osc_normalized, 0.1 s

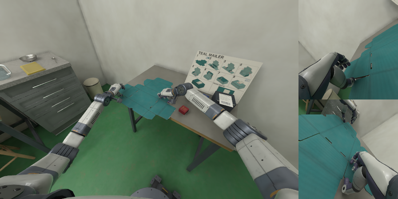R 696 -47 800, 21 1 -98, 47 87 11, 31, tips 14 15 107, 16 79 108, 6 44 75, -9 40 66, -21 39 60. L 736 296 826, 60 -11 -79, -78 13 -61, 41, tips 15 -20 124, 21 -75 125, 4 -76 125, -12 -76 122, -28 -78 109. Base. Head 6 44. Camera 131 9 1340, 72 8 -69, 11 -99 0

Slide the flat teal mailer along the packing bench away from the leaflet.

[0.000, 0.000, 0.000, 0.000, 0.000, 0.000, 0.35, 0.000, 0.000, 0.000, 0.000, 0.000, 0.000, 0.000, 0.000, 0.000, 0.000, 0.000, 0.000, 0.000, 0.000, 0.000, 0.003, 0.012, 0.003, 0.000, 0.000, 0.000, 0.13, -0.002, 0.008, 0.000, 0.000, 0.000, 0.000, 0.000, 0.000, 0.000, 0.000, 0.000, 0.000, 0.000, 0.000, 0.000, 0.000, 0.000, 0.000, 0.000, 0.000]
